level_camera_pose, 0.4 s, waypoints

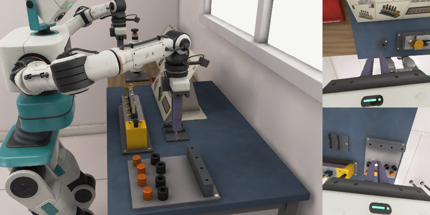R 44 467 862, 1 100 -1, 16 -1 -99, 11. L -197 448 1488, 0 100 0, 24 0 -97, 21. Base. Camera 627, 0 43 90, 100 1 0
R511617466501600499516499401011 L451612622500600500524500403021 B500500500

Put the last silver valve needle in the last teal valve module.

R489608498500600500516500401000
